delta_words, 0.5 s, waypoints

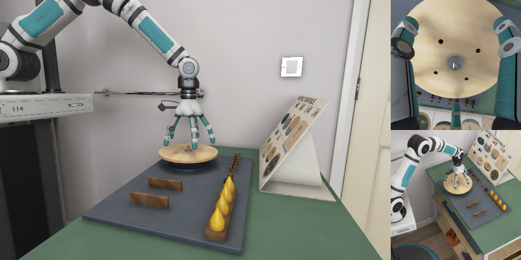R -25 183 756, 0 100 0, 84 0 54, 158, tips 0 -90 147, 86 -28 146, 53 72 147, -52 72 147, -86 -28 147. Base. Camera 288, 0 19 98, 100 0 0

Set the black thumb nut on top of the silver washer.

R right 24 up 10 near 37 ccw 16 close 24t500515500i484505500m491488500r508488500l515505500 B500500500
